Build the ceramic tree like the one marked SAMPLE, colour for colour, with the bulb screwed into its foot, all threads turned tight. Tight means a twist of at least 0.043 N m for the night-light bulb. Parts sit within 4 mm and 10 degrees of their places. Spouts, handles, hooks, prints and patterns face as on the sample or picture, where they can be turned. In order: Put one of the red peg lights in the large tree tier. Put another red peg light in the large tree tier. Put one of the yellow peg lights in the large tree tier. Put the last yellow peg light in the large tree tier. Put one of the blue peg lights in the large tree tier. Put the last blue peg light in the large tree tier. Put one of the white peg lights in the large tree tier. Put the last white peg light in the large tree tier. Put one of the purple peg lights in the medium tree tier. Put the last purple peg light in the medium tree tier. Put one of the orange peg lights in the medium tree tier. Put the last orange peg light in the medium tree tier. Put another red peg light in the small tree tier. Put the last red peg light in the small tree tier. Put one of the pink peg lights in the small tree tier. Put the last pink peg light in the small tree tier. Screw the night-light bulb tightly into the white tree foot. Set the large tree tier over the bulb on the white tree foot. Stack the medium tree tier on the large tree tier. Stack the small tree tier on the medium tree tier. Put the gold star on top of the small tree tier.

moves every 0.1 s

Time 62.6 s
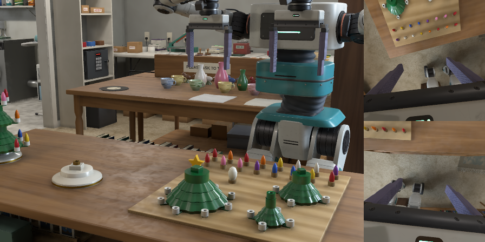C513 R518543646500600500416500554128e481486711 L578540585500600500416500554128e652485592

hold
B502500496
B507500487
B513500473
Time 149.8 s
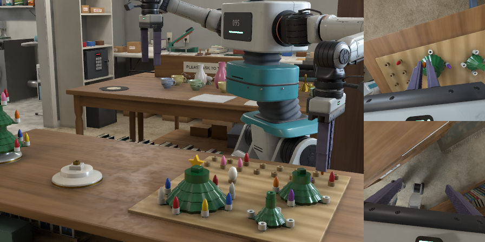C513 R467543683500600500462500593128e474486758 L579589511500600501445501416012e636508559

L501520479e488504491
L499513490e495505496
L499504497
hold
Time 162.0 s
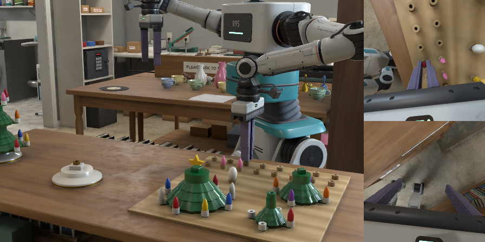C513 R467543683500600500462500593128e474487758 L543601576500600500448500415012e609515546

L501479489
L504481477500500500500
L505487463
L505492453
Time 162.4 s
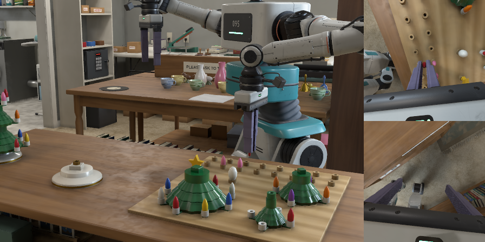C513 R467543683500600500462500593128e474487758 L544593566500600500448500415012e616511548

L503496448
L502497447
L500499447
L499500447
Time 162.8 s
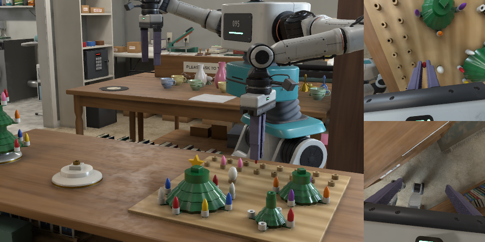C513 R467543683500600500462500593128e474487758 L545592543500600501448501415012e619510549

L496500448
L495501448
L493501448
Re500500499 L491502448e475504493
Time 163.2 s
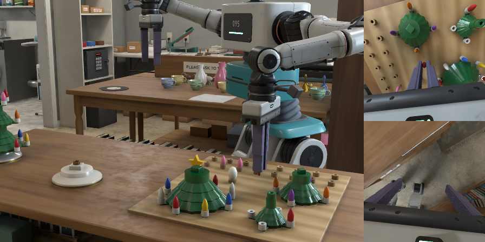C513 R467543683500600500462500593128e474487758 L543592520500600501448501415012e612512546

L489502448e469503492
L486501448e464502492
L486504451e458507494
L484504452e452507496
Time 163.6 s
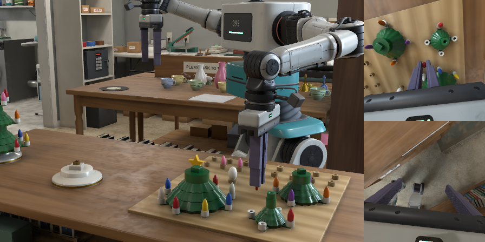C513 R467543683500600500462500593128e474487758 L538593498500600501448501415012e596514543

L486505462e456507500
L489503472
L495503486
L497501495
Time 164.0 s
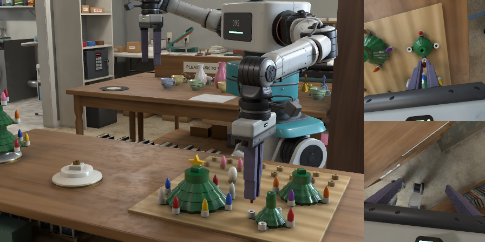C513 R467543683500600500462500593128e474486758 L533594486500600501448500414012e580517544

hold
hold
L500508501
L501515501
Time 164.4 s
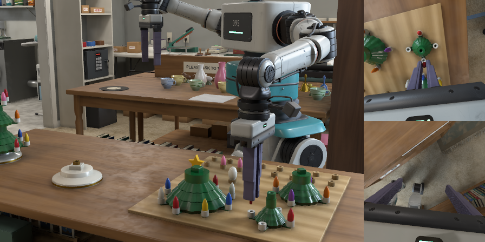C513 R467543683500600500462500593128e474487758 L533596486500600500448500415012e580517544

L501517501
L500514500
L500510500
L500505500500500500516
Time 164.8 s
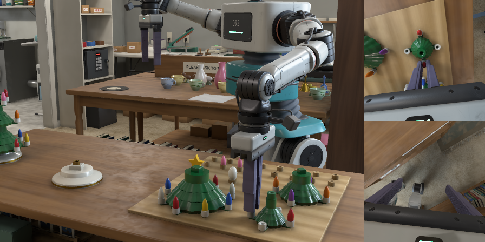C513 R467543683500600500462500593128e474487758 L533602486500600500448500415012e579520544

hold
hold
hold
hold
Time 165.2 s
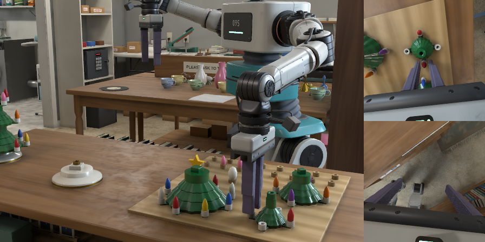C513 R467543683500600500462500593128e474487758 L533602486500600500448500415028e579520544

hold
L499498500
L499490500
L500481502500499500500
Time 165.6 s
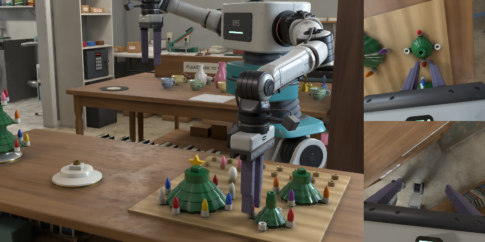C513 R467543683500600500462500593128e474487758 L533601486500600500448500415028e579519544

L501474511500496500500
L502473521500493500500
L502480535500489500500
L502488546500485500500
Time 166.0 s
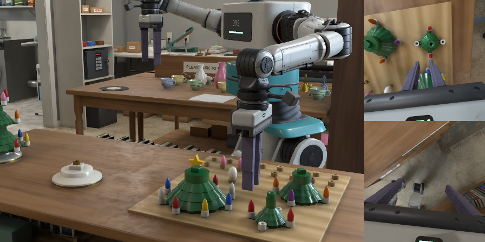C513 R467543683500600500462500593128e474487758 L534590495500600499457499410028e591514543

L502495551501484500500
L502498552501484500500
L502501553501484500500
L501503553501483500500
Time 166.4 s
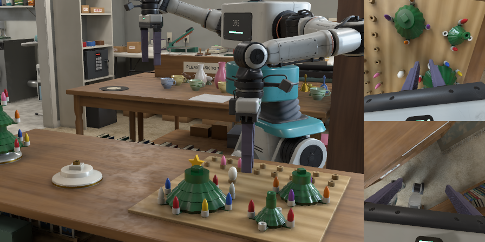C513 R467543683500600500462500593128e474487758 L535589517500600498480499402028e605513545

L501504553502483500500
L502505552502483500500
L502506552501484500500
L502506552501484500500
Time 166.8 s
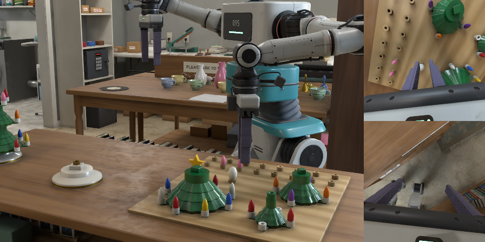C513 R467543683500600500462500593128e474487758 L536591540500600499505499400028e610512546

L501507551501483500500
L501508549501484500500
L502508539501488500500
L502507527501491500500
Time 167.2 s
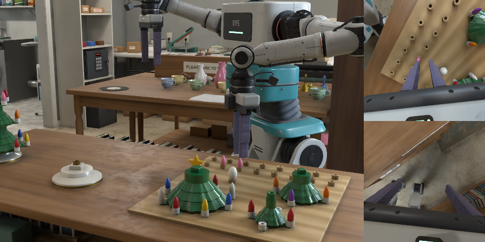C513 R467543683500600500462500593128e474487758 L536594560500600499527499404028e609513545

L500504513
hold
L500500500
hold
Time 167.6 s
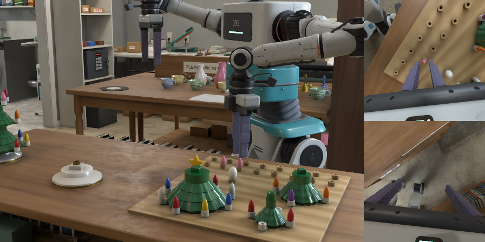C513 R467543683500600500462500593128e474487758 L537595564500600500531500405028e608513545

L500501500
L500507500
L500514500
L500517500
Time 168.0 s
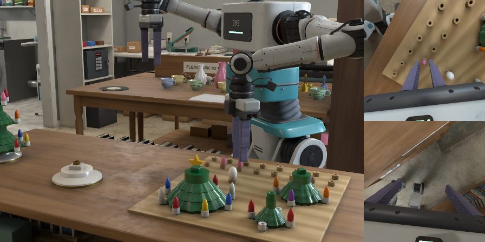C513 R467543683500600500462500593128e474487758 L537599564500600500531500405028e607514545

L500516500
L500511499
L500505499
hold
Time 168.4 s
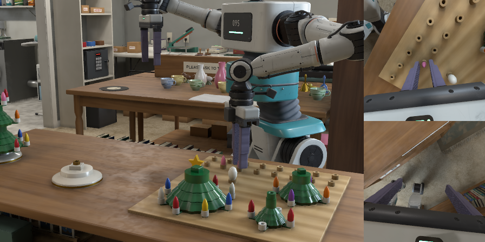C513 R467543683500600500462500593128e474487758 L537603563500600500531500405028e606515545

hold
L500500501500500500481
hold
L500500500
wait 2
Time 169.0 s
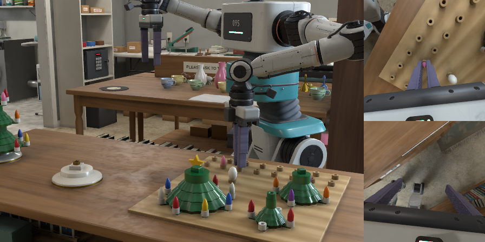C513 R467543683500600500462500593128e474487758 L537603564500600500531500405012e606515545

hold
L500499500
L500491500500500500496
L500483499
L502480491500497500500
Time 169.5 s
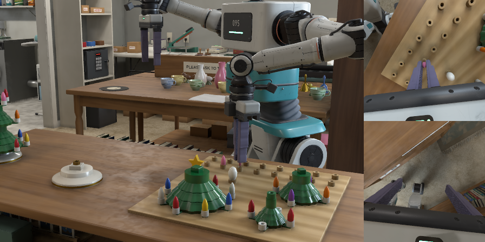C513 R467543683500600500462500593128e474487758 L537598563500600500531500405012e607514545

L503482481500494500500
L505487467500491500500
L507493457500489500500
L508496451500487500500
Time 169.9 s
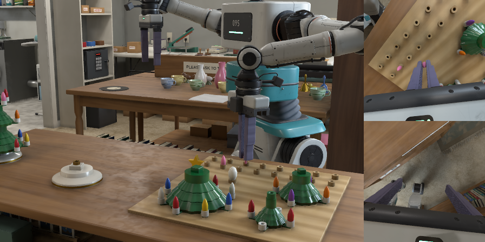C513 R467543683500600500462500593128e474487758 L539593548500600500545500411012e613512547

L508498450499486500500
L508499450499486500500
L508499451499487500500
L508500451499487500500
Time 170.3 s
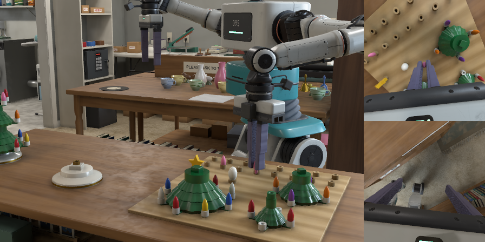C513 R467543683500600500462500593128e474487758 L543592526500600500562500422012e614511547

L508501451499487500500
L508501450499487500500
L508501450499487500500
Re500501500 L508502451499486500500e480502495
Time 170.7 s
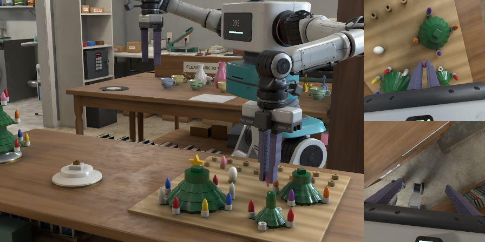C513 R467543683500600500462500593128e474487758 L546593504500600501577501436012e609513546

L507503453499487500500
L505503462499490500500
L504505475499493499500
L502503487
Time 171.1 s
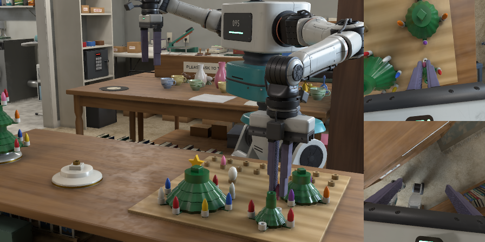C513 R467543683500600500462500593128e474487758 L548595490500600500585500447012e600514544

hold
hold
hold
L500507501
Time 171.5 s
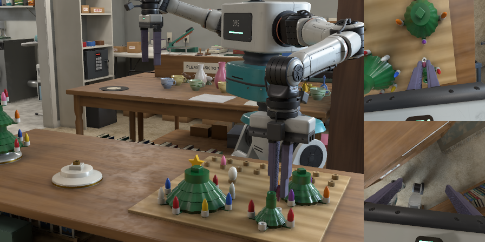C513 R467543683500600500462500593128e474487758 L548595490500600500585500447012e599514544

L500514501
L500516501
L500514500
L500509500
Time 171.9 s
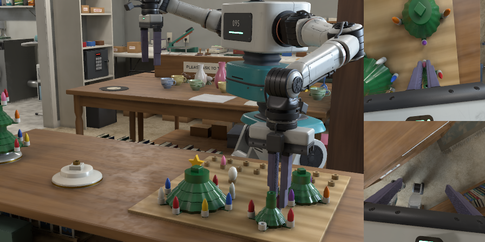C513 R467543683500600500462500593128e474487758 L549601490500600500585500447012e598516544

L500505500500500500516
L500502500
hold
hold
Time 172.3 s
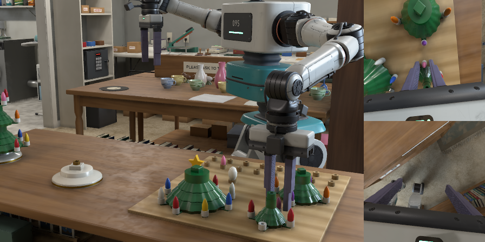C513 R467543683500600500462500593128e474487758 L549602490500600500585500447028e598516544

L500498500
L500489500
L499478502
L496473513499500501500
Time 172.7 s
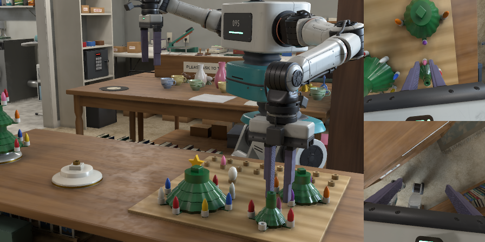C513 R467543683500600500462500593128e474487758 L548596491500600500585500447028e599515544

L492473526498500502500
L489479538497500502500
L486487547496500502500
L485494552496500502500
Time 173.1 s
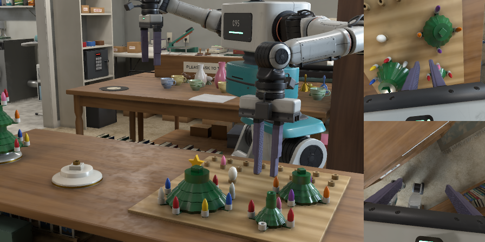C513 R467543683500600500462500593128e474487758 L543588508497600493585499447028e611512546

L485498553497500503500
L484500553497500503500
L484501553497500503500
L484502553497500503500
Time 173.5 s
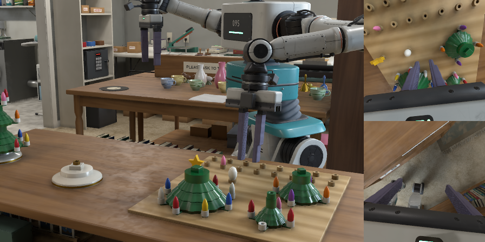C513 R467543683500600500462500593128e474487758 L536588531493599487585500447028e616511548

L485503553497500502500
L485505553497500502500
L485507552497500503500
L485508551497500503500
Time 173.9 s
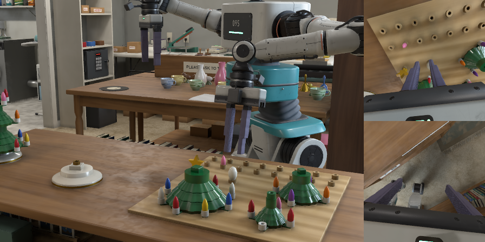C513 R467543683500600500462500593128e474487758 L530590554489598481585500447028e610513546

L485509549497500502500e466506492
L488511539498500502500e468504494
L492511526498500502500
L497507513
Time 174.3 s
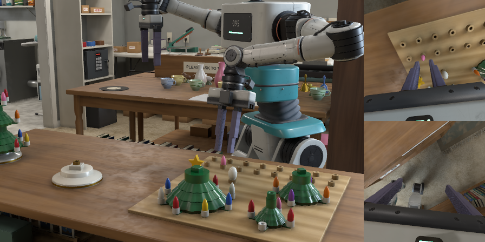C513 R467543683500600500462500593128e474487758 L525594569486596477585500447028e597515543

hold
hold
hold
hold
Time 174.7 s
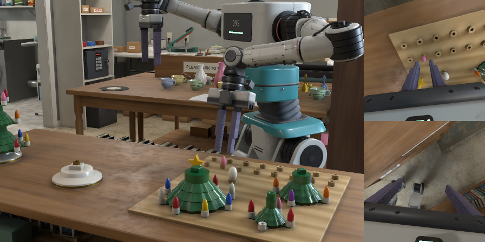C513 R467543683500600500462500593128e474487758 L525594569486596478585500447028e597516543

L500508500
L500515500
L500518500
L500517500
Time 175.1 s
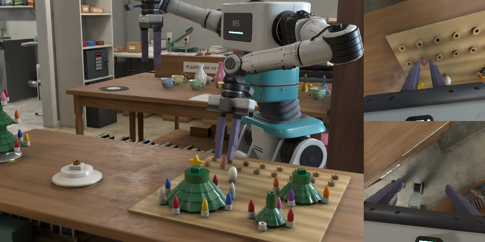C513 R467543683500600500462500593128e474487758 L525600569486596478585500447028e596517543

L500511500
L500505500
L500502500
hold
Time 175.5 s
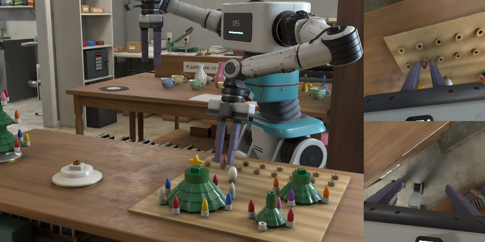C513 R467543683500600500462500593128e474487758 L525603569486596478585500447028e595518543

hold
L500500500500500500481
hold
hold
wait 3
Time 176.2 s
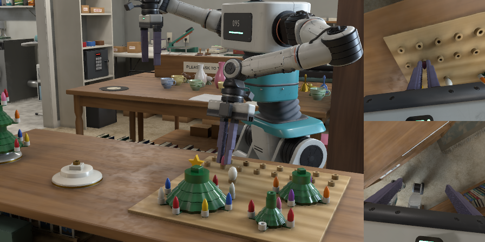C513 R467543683500600500462500593128e474487758 L525603569486596478585500447012e595518543

L500498500
L500489500500500500496
L500479498
L502475487
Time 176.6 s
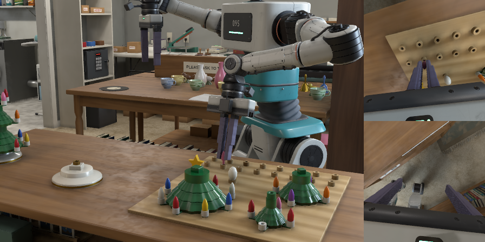C513 R467543683500600500462500593128e474487758 L525598569486596478585500447012e596517543

L503475474
L505477461
L506479453
L507481450
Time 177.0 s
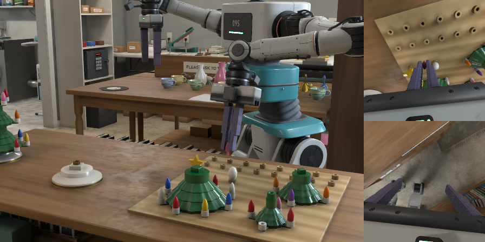C513 R467543683500600500462500593128e474487758 L527588553486597478585500447012e608513545

L506483449
L506485448
L507486447
L507487447
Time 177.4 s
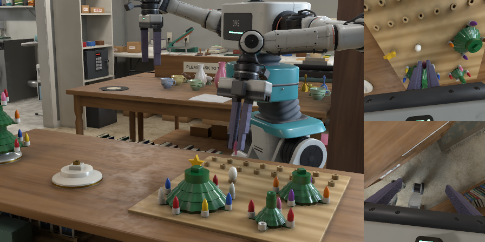C513 R467543683500600500462500593128e474487758 L530581531486597479585501447012e615511547

L507489447
L507491446
L507494446
L507497446
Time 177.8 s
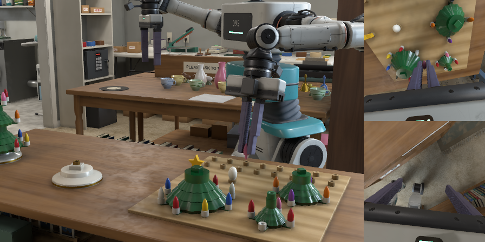C513 R467543683500600500462500593128e474487758 L533577507486597479585501447012e614511547

L507500446
L507505447
L506511449
Re500500499 L505522453e473503494
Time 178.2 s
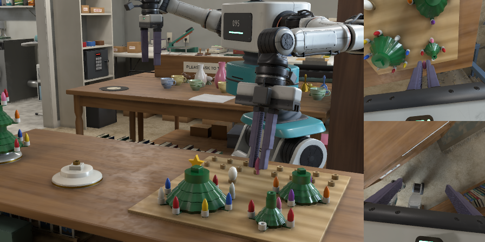C513 R467543683500600500462500593128e474487758 L536579484486597479585501447012e605512545

L505532461
L503531475
L501528490
L500516498
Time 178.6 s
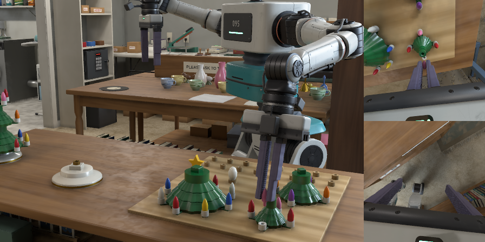C513 R467543683500600500462500593128e474487758 L538592473486597478585500447012e596515543

hold
hold
L500500500
hold
L499501500
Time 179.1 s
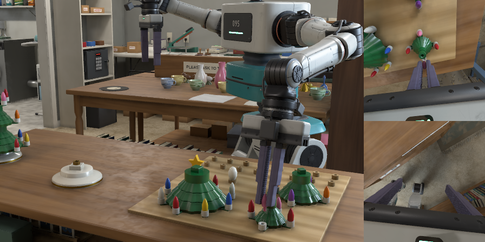C513 R467543683500600500462500593128e474487758 L538593473486596478585500447012e596515543

L498504498
L497509495
L497513495
L498516497
